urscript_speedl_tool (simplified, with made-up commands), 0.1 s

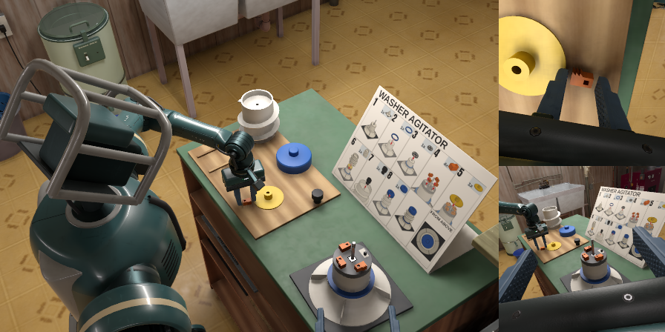R 117 865 480, 8 6 99, 99 -11 -7, 110. L -102 1172 1033, 0 100 0, -95 0 -31, 32. Base. Camera 1202, -6 71 70, 100 8 0

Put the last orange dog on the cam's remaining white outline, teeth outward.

right: speedl(in_tool([0.000, 0.000, 0.000, 0.00, 0.00, 0.00]), a=5)
right: rq_move(0)
left: speedl(in_tool([0.000, 0.000, 0.000, 0.00, 0.00, 0.00]), a=5)
left: rq_move(210)
set_base([0.000, 0.000, 0.00])
